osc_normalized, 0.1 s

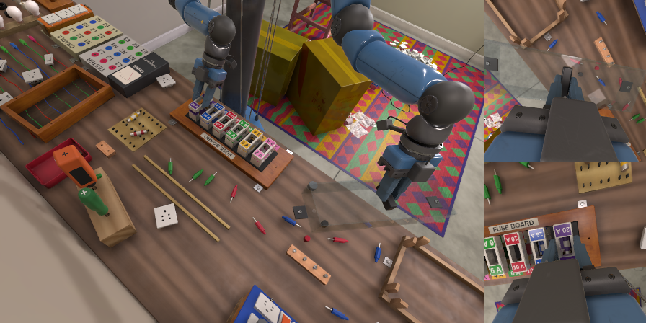R 420 -60 933, 37 -21 -91, -49 -87 0, 33. L 710 457 1054, 32 9 -94, 27 -96 0, 18. Base. Camera 1002 107 1529, -53 1 -85, -16 98 11

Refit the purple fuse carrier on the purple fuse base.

[0.001, 0.001, -0.031, 0.000, 0.000, 0.000, 0.50, 0.000, 0.000, 0.000, 0.000, 0.000, 0.000, 1.00, 0.000, 0.000, 0.000]
